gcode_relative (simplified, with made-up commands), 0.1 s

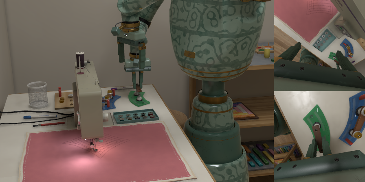R 213 -255 63, -1 -1 -100, 88 -48 0, 17. L 409 -43 252, 0 0 -100, 0 -100 0, 110. Base. Camera 1397 1222 696, -59 -74 -33, -78 63 -2

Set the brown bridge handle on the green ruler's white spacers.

T1 G91 G1 X0.6 Y-0.1 Z-3.3 A0.0 B0.0 C-0.2 S10.9
